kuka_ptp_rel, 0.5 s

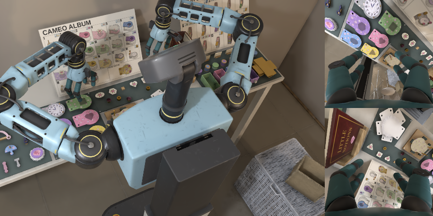R joints 115 48 -108 101 -75 87 110, 485 -202 233, 3 1 -100, -51 86 -1, 68, tips 19 -41 131, 19 43 131, -19 43 131, -19 -43 131. L joints 108 47 -102 112 -73 86 10, 418 146 205, -7 -5 -100, 60 -80 0, 69, tips 19 42 131, 19 -43 131, -19 -43 131, -19 43 131. Torso joints 691. Base. Camera -371 351 1204, 48 -36 -80, -46 -88 12

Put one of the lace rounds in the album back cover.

R: PTP_REL {A1 -8.20, A2 3.32, A3 -5.09, A4 16.81, A5 -11.12, A6 -12.31, A7 -21.83}
R: GRIP(40.7)
R: SET_thumb({thumb_x 0.0, thumb_y 8.4, thumb_z -0.8})
R: SET_index({index_x 0.0, index_y -12.1, index_z -0.8})
R: SET_middle({middle_x 0.0, middle_y -12.1, middle_z -0.8})
R: SET_ring({ring_x 0.0, ring_y 12.1, ring_z -0.8})
L: PTP_REL {A1 -8.06, A2 3.14, A3 -9.24, A4 2.18, A5 -11.11, A6 -18.79, A7 36.23}
L: GRIP(40.6)
L: SET_thumb({thumb_x 0.0, thumb_y -10.3, thumb_z -1.0})
L: SET_index({index_x 0.0, index_y 12.7, index_z -0.9})
L: SET_middle({middle_x 0.0, middle_y 12.7, middle_z -0.9})
L: SET_ring({ring_x 0.0, ring_y -12.6, ring_z -0.9})
